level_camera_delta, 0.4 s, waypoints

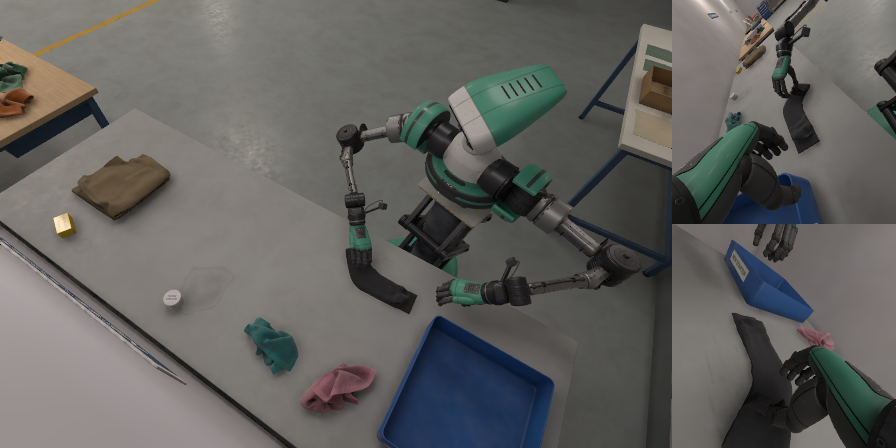R 156 1111 615, 5 97 -25, 18 -25 -95, 48, tips 15 16 124, 21 79 125, 4 79 125, -13 77 122, -28 79 109. L 414 988 413, -1 100 -1, 90 0 -43, 52, tips 15 -13 124, 21 -81 125, 4 -81 125, -13 -81 121, -27 -83 109. Base. Camera 1161, 4 82 57, 100 -5 0

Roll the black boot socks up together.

R500508504523500504488t500506500i500492500m500492500r500494500l500494500 L500500500500500500499t500500500i500500500m500499500r500501500l500500500
